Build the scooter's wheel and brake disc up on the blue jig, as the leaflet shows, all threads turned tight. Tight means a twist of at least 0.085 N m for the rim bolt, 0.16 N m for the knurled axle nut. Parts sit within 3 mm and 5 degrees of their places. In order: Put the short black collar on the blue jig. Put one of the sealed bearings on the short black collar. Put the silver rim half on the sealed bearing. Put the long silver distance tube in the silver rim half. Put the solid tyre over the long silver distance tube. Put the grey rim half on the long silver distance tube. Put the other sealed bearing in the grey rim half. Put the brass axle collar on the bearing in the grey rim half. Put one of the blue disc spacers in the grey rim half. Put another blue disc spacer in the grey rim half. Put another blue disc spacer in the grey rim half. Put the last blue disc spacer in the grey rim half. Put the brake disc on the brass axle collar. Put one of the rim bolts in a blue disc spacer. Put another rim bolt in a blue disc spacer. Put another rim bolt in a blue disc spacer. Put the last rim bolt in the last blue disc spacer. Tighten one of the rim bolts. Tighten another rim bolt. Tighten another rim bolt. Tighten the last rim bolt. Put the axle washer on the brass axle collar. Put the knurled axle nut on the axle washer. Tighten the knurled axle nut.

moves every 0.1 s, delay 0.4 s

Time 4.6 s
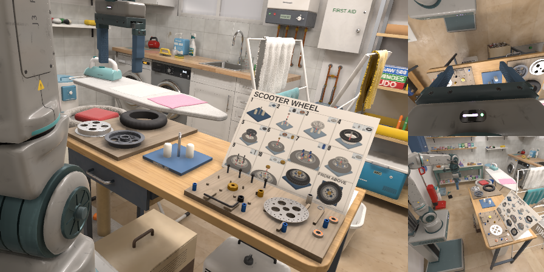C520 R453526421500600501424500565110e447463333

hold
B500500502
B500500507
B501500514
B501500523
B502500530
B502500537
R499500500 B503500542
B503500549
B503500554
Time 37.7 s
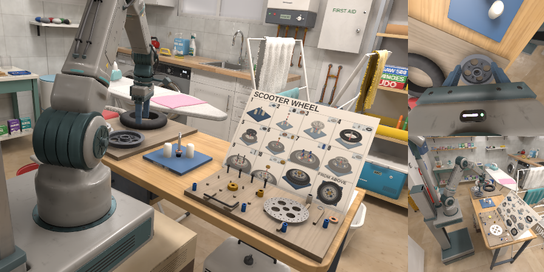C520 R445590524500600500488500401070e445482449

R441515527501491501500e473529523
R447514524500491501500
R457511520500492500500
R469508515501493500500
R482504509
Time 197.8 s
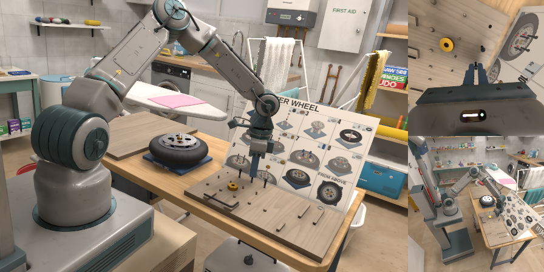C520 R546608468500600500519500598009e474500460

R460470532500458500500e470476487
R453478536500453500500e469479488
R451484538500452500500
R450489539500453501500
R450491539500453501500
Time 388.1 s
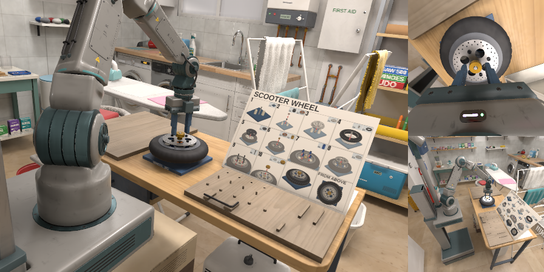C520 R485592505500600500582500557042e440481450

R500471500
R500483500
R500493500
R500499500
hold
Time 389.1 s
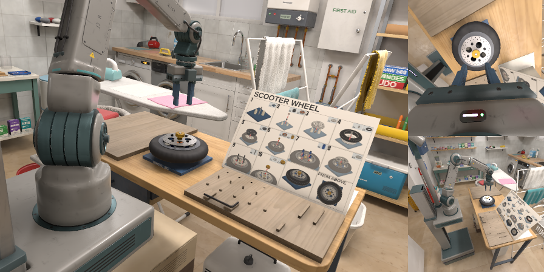C520 R485566505500600500582500557042e439474439

hold
hold
hold
hold
hold
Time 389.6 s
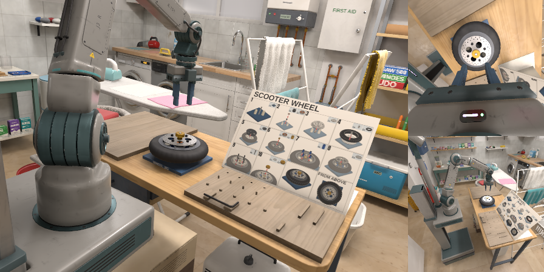C520 R485567505500600500582500557042e439474439

done
